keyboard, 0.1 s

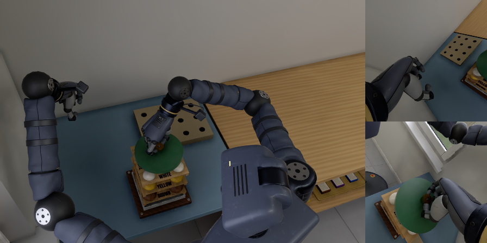R -16 938 664, 0 100 0, -66 0 -75, 11, tips 13 28 106, 18 65 108, 6 43 67, -10 40 60, -21 40 54. L -266 822 714, 15 99 -5, -4 -4 -100, 24, tips 16 -20 106, 16 -74 108, 6 -43 74, -10 -40 66, -21 -39 60. Base. Camera 1199, 5 77 64, 100 -7 0

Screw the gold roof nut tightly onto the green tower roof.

R> x11 thumb 1 1 0 middle 0 0 -2 ring 0 1 -2 little 0 1 -2 L> x1
